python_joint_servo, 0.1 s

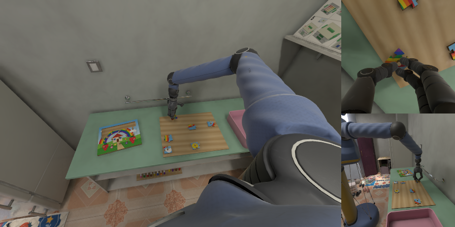R joints 85 49 -114 82 -61 0 -1, 802 -475 74, 1 0 -100, -57 82 -1, 0, tips 0 -12 176, 15 13 179, -15 4 175. Torso joints 824. Base. Head -31 45. Camera 127 -51 902, 60 -36 -71, -51 -86 0
arm.servo_j([1.484, 0.862, -1.998, 1.425, -1.066, -0.003, -0.026])
arm.gripper.move(0.000)
arm.move_thumb(0.000, -0.012, 0.176)
arm.move_index(0.015, 0.013, 0.179)
arm.move_middle(-0.015, 0.004, 0.175)
torso.move(0.824)
base.move(0.000, 0.000, 0.000)
head.move(-0.537, 0.786)

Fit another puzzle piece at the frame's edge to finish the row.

arm.servo_j([1.486, 0.788, -1.989, 1.429, -1.086, -0.008, 0.050])
arm.move_thumb(0.000, -0.010, 0.175)
arm.move_index(0.015, 0.007, 0.176)
arm.move_middle(-0.015, 0.007, 0.176)
torso.move(0.825)
